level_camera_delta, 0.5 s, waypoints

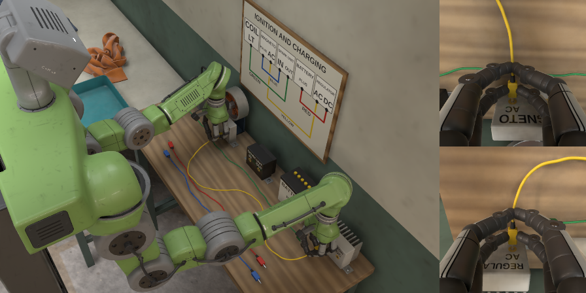R 267 1145 710, -6 100 -4, -55 0 83, 0, tips 19 -2 146, 18 6 147, -18 11 146, -18 -12 146. L -13 1145 1162, -2 100 -1, -51 0 86, 0, tips 18 4 145, 18 -5 146, -18 -11 146, -18 12 146. Base. Camera 1189, 0 72 70, 100 0 0

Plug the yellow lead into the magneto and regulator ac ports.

R513498509500500500500t500530479i500458468m500461473r500539474 L514499508500500500500t500475482i500537472m500540472r500459472 B500500500
